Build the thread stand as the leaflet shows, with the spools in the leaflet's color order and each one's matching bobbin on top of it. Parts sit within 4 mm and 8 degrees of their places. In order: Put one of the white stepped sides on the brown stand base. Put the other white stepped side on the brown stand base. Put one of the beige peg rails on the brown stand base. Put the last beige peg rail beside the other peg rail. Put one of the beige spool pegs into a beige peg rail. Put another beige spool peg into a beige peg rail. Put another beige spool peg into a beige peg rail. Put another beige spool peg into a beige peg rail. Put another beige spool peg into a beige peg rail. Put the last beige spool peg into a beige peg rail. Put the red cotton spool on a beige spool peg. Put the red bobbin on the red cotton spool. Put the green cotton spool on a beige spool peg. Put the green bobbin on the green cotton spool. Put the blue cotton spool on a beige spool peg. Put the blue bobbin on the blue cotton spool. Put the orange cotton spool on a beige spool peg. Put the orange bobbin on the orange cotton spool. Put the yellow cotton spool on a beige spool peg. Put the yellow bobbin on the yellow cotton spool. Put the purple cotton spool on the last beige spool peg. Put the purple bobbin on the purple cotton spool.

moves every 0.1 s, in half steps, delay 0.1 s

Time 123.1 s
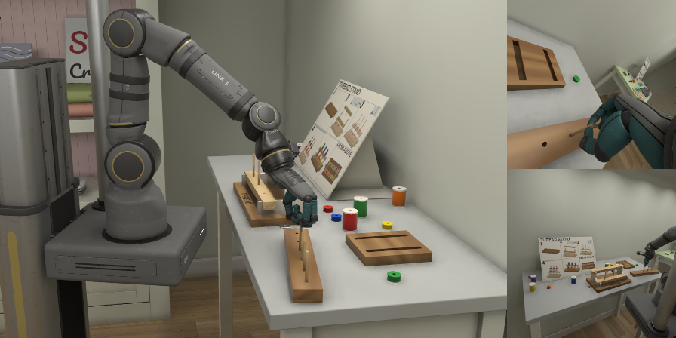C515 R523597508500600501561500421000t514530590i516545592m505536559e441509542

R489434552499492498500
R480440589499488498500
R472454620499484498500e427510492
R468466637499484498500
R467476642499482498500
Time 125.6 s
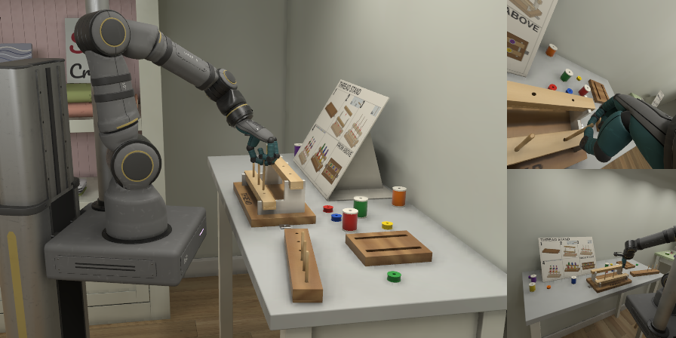C515 R507586576506600498582494443000t514530590i516545592m505536559e426510543

R500508497
R502508499
R502508499
R502508499
hold
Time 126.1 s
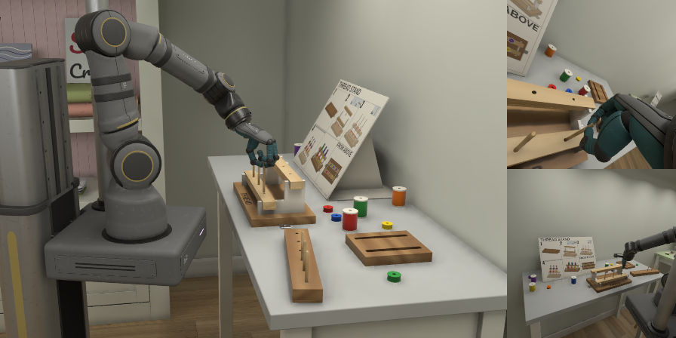C515 R507588576508600497582491443000t514530590i516545592m505536559e426510543

hold
hold
hold
R502504499
R502506499
R502510499
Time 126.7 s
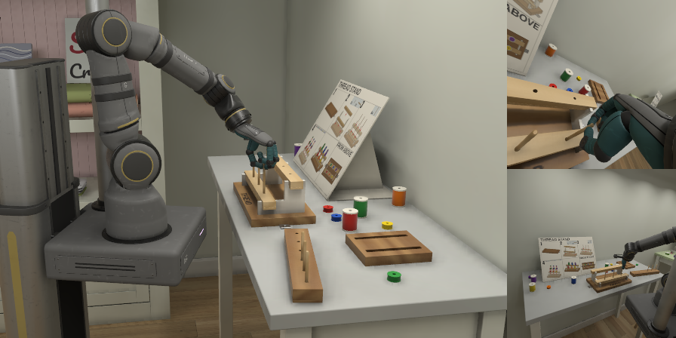C515 R507589576508600497582491443000t514530590i516545592m505536559e427510544

R502512499
R502514499
R502514499t501501500
Ri500499500
Rt500499500i500501500
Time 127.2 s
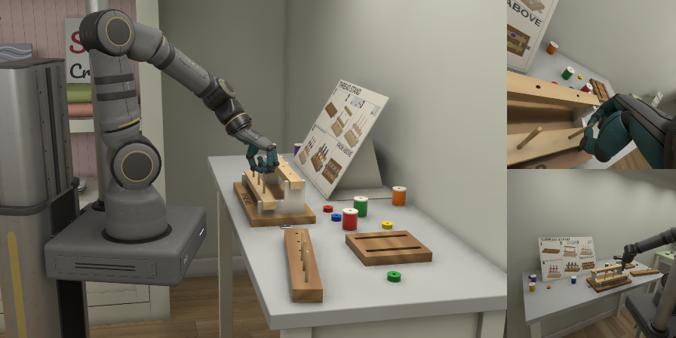C515 R507591576508600497582491443000t514530590i516545592m505536559e428510544

Rt500498500i500502500
Rt500498500i500502500
Rt500497500i500503500
Rt500496500i499507500m500500501
Rt500497500m500500502
Rt500499500
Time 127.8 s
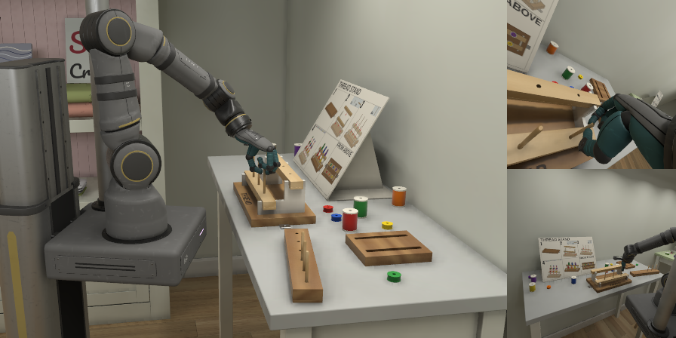C515 R507592576508600497582491443004t514527590i516549592m505536559e428510544

Rm500500502
hold
hold
R500484497
R502466493i500499499
R505446475501502502500
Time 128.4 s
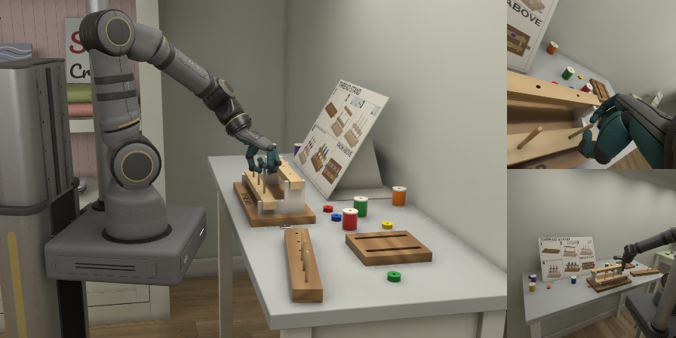C515 R507591576508600497582491443007t514526590i515554592m505536562e428510544

R511440448501506502500i500499500e461508473
R521452408503510503500
R529474374503514503500
R533496352501516504500
R532508345501516504500
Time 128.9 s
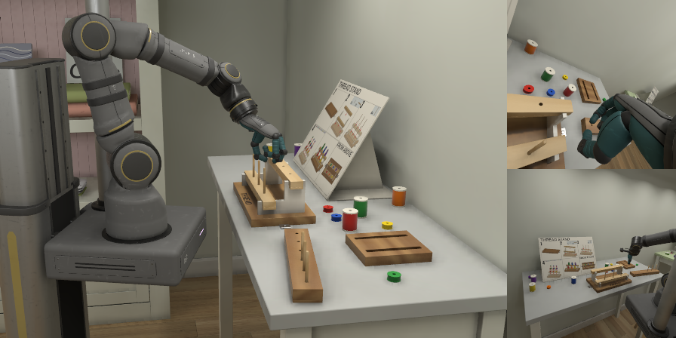C515 R510581560506600498578494438006t514526590i515553592m505536562e420512540

R532512342501516504500
R532514342501518504500
R532516342501518504500
R534516341500518503500
R532518342500516503500
